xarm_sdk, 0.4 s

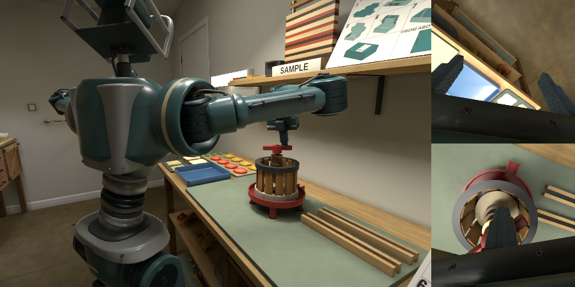R 520 -281 266, 19 -6 -98, 6 -100 7, 0. L 302 359 353, 0 0 -100, 0 100 0, 110. Base. Camera -351 -561 461, 80 56 -20, 57 -82 -2
right.set_servo_cartesian([520.1, -280.6, 266.3, 175.7, -10.9, 4.2])
right.set_gripper_position(0)
left.set_servo_cartesian([302.3, 358.8, 352.9, -179.9, 0.0, -179.9])
left.set_gripper_position(850)
base.move(0.0, 0.0, 0.0)

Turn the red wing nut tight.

right.set_servo_cartesian([449.8, -279.3, 265.3, 172.5, -9.7, 20.2])
right.set_gripper_position(8)
left.set_servo_cartesian([301.8, 358.7, 353.3, -179.9, 0.0, -179.9])
base.move(0.0, 0.1, 0.0)
